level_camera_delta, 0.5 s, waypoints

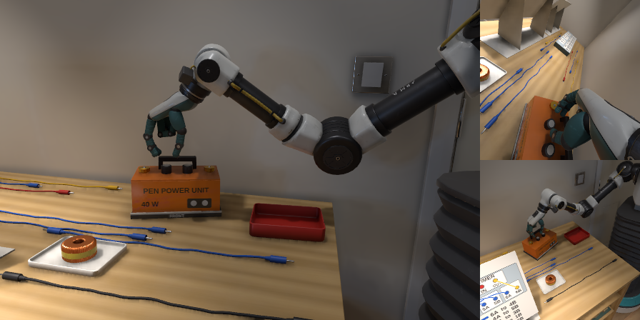R -163 175 795, 0 100 0, -97 0 25, 32, tips 15 24 124, 23 70 125, 7 70 125, -10 40 66, -21 39 59. Base. Camera 1138, 1 23 97, 100 -3 0

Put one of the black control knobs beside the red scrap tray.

R500536500t500500500i500500499m500500500r500500500l500500500 B500500500
